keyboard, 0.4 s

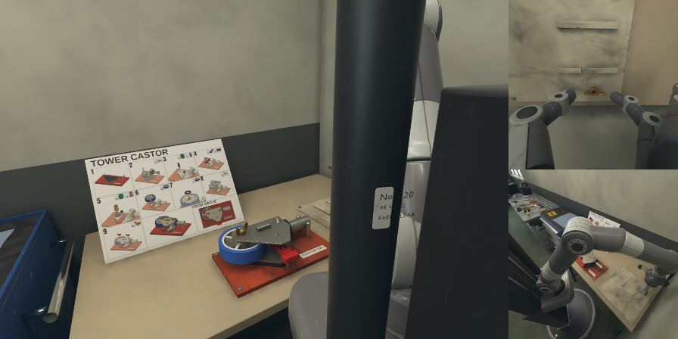R 372 347 911, -2 100 2, -44 -3 90, 58, tips 0 -42 175, 30 125 157, 0 40 178, -30 123 159. Base. Camera 435, -2 31 95, 100 6 0

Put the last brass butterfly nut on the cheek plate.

> d21 f21 w16 q1
